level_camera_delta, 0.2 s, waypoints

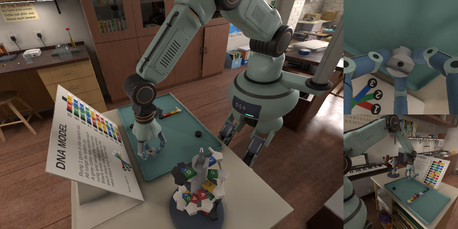R -101 466 409, -1 100 0, 58 0 -82, 31, tips 0 -23 147, 21 12 147, -21 12 147. Base. Camera 520, -3 60 80, 100 5 0

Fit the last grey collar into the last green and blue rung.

R472497595500560500486t500504499i494497498m505497498 B500500500
